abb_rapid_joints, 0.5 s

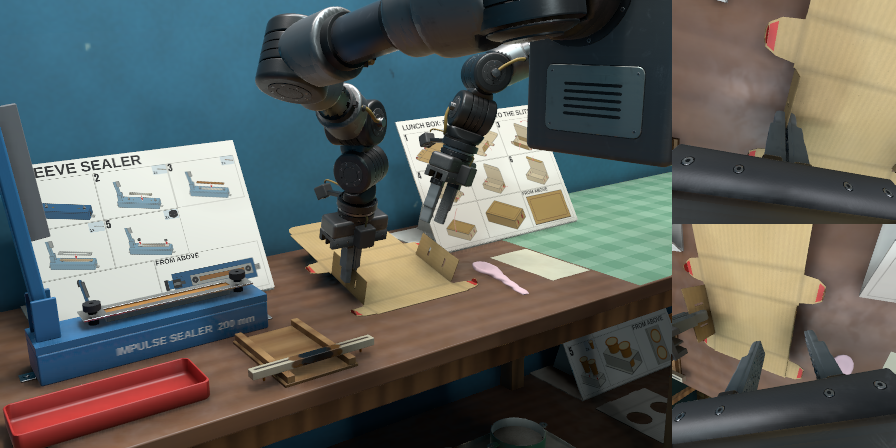R joints 83 26 -108 88 -47 -3 134, 581 -125 113, 15 34 -93, 29 -92 -28, 50. L joints 80 7 -116 74 -55 -15 150, 586 84 44, 24 -2 -97, -13 -99 -1, 1. Torso joints 814. Base. Camera -428 885 498, 77 -59 -27, -62 -79 -4
T_ROB_R: MoveAbsJ [83.0,26.2,-108.5,87.6,-46.6,-3.5,134.4], vmax, fine, tool0;
T_ROB_R: g_MoveTo 50.0;
T_ROB_L: MoveAbsJ [79.5,7.0,-116.2,74.0,-54.6,-15.0,150.2], vmax, fine, tool0;
T_ROB_L: g_MoveTo 0.7;
Set_torso [814.1];
Set_base [0.0,0.0,0.0];

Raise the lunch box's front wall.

T_ROB_R: MoveAbsJ [80.1,36.7,-107.0,82.9,-26.6,20.3,97.1], vmax, fine, tool0;
T_ROB_L: MoveAbsJ [73.3,16.3,-113.4,97.1,-46.2,-53.7,151.3], vmax, fine, tool0;
T_ROB_L: g_MoveTo 0.0;
